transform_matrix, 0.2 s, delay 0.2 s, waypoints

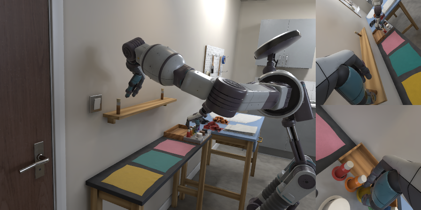R 639 -329 871, 4 -24 -97, 100 8 2, 19, tips 22 35 153, 30 74 155, 6 75 154. L 706 518 1256, 36 6 -93, -17 99 0, 38, tips 21 -28 154, 30 -87 155, 6 -87 155. Base. Camera 51 1520 1437, 44 -88 -19, -89 -46 6
right matrix: -0.073 0.996 0.041 0.639 0.967 0.081 -0.241 -0.329 -0.243 0.022 -0.970 0.871; gripper: 0.019; thumb: 0.022 0.035 0.153; index: 0.030 0.074 0.155; middle: 0.006 0.075 0.154
left matrix: -0.918 -0.165 0.362 0.706 -0.154 0.986 0.060 0.518 -0.367 -0.001 -0.930 1.256; gripper: 0.038; thumb: 0.021 -0.028 0.154; index: 0.030 -0.087 0.155; middle: 0.006 -0.087 0.155
base: 0.000 0.000 0.000

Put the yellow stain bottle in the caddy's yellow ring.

right matrix: -0.073 0.997 0.041 0.639 0.967 0.080 -0.241 -0.330 -0.243 0.022 -0.970 0.871; gripper: 0.023; thumb: 0.021 0.033 0.154; index: 0.030 0.075 0.155; middle: 0.006 0.076 0.154
left matrix: -0.917 -0.165 0.362 0.706 -0.154 0.986 0.060 0.518 -0.367 -0.001 -0.930 1.256; thumb: 0.021 -0.027 0.154; middle: 0.006 -0.086 0.155
base: -0.001 0.000 0.000
